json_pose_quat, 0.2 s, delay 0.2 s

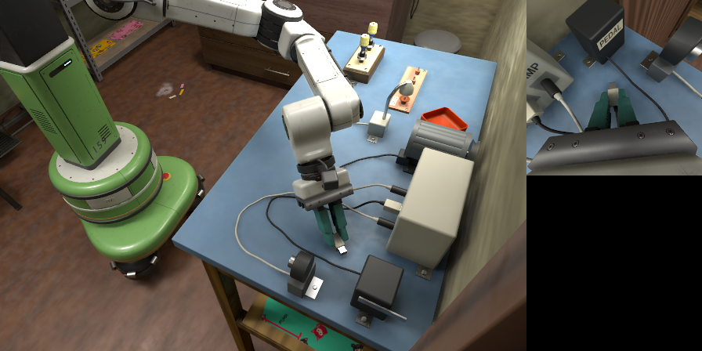R 927 -235 19, 46 -43 -78, -69 -73 0, 18. Base. Camera 983 -599 621, -31 57 -76, 91 41 -6
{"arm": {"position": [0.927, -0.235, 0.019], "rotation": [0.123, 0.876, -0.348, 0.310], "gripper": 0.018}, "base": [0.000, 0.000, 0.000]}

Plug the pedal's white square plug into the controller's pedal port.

{"arm": {"position": [0.928, -0.228, 0.056], "rotation": [0.120, 0.879, -0.341, 0.311], "gripper": 0.000}}
